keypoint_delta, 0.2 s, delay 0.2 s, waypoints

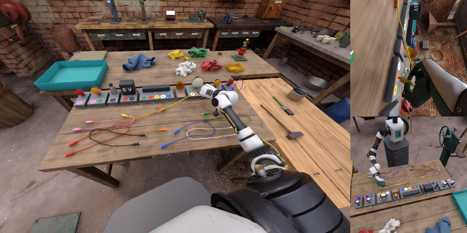R 210 515 631, 12 61 79, -94 -18 29, 2, tips 20 34 107, 19 57 108, 7 45 63, -10 43 56, -22 42 51. Base. Camera 1391, 2 77 63, 100 -3 0

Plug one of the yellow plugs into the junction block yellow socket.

R521515537490470523497477515t501513492i502488492m500500500r500500500l501499501 B500499500
